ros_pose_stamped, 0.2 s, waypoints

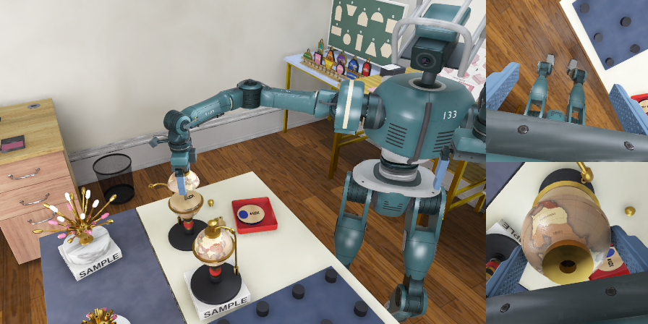R 324 -679 1020, 0 1 -100, -96 -28 0, 100. L 479 44 1256, 0 0 -100, 0 -100 0, 110. Base. Camera 1189 -229 1723, -80 -24 -55, -28 96 -1
right_pose: {position: {x: 0.3244, y: -0.6787, z: 1.0200}, orientation: {x: -0.801, y: 0.599, z: 0.003, w: 0.003}}
right_gripper: {position: 0.1000}
left_pose: {position: {x: 0.4787, y: 0.0435, z: 1.2562}, orientation: {x: -1.000, y: 0.000, z: 0.000, w: 0.000}}
left_gripper: {position: 0.1100}
base: {forward: 0.0000, left: 0.0000, turn_left: 0.000}

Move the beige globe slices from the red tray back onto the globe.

right_pose: {position: {x: 0.3244, y: -0.6787, z: 1.0150}, orientation: {x: -0.801, y: 0.599, z: 0.003, w: 0.003}}
right_gripper: {position: 0.0942}
left_pose: {position: {x: 0.4786, y: 0.0437, z: 1.2563}, orientation: {x: -1.000, y: 0.000, z: 0.000, w: 0.000}}
